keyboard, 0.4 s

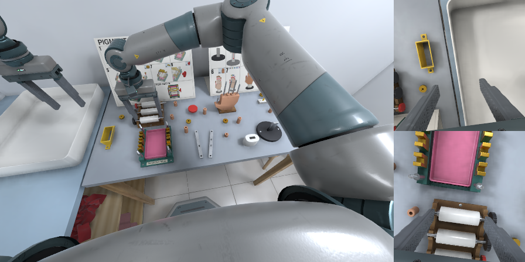R -219 447 399, 0 100 0, -99 0 -17, 99. L -488 352 371, 0 100 1, -99 0 -17, 80. Camera 500, 0 82 57, 100 0 0

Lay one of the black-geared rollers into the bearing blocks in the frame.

R> f2
